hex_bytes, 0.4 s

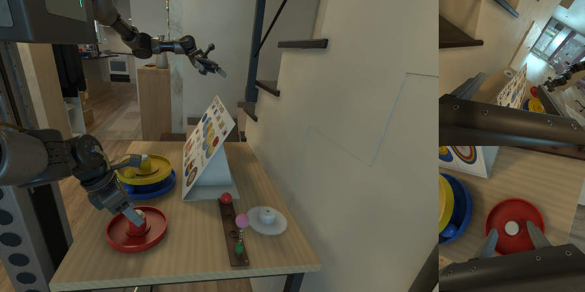R -194 398 458, 36 89 27, 61 0 -80, 62. L -21 97 1058, 44 23 -87, -84 -24 -49, 110. Camera 459, 3 40 92, 100 -6 0

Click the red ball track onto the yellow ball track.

7C580095280E7FF7E7CD4800800800800800800000
